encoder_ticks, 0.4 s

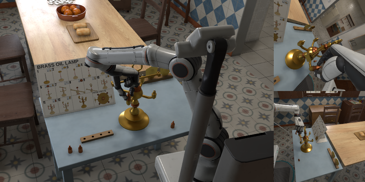R joints -45 21 90 -74 121 60, 472 244 1010, -28 -20 -94, 52 -86 3, 9, tips 22 46 177, 23 87 178, 9 65 89, -14 61 80, -31 59 72. Torso joints 462. Camera -686 578 1975, 75 -24 -62, -27 -96 5
1536,2289,3067,1204,3420,2734,9,22,46,177,23,87,178,9,65,89,-14,61,80,-31,59,72,462

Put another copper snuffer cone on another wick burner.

1518,2198,3108,1172,3417,2655,22,22,36,176,21,97,178,9,64,94,-14,59,85,-31,57,76,462
